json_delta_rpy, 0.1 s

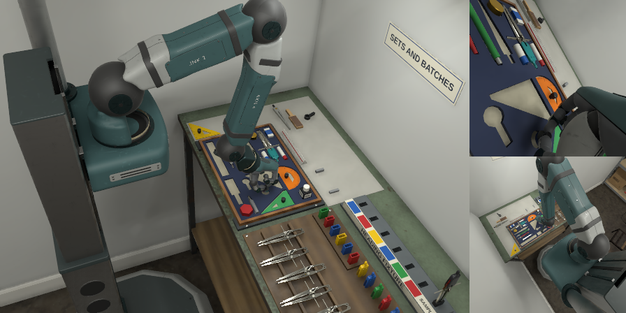R 435 -21 847, 4 -21 -98, 98 21 0, 0, tips 18 35 106, 19 56 108, 7 44 63. Base. Camera -33 -840 1893, 29 66 -70, 93 -38 3

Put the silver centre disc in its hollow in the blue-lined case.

{"arm": {"position": {"x": -0.1, "y": 0.1, "z": -2.4}, "rotation": {"roll": 0.1, "pitch": 0.2, "yaw": -0.3}}}
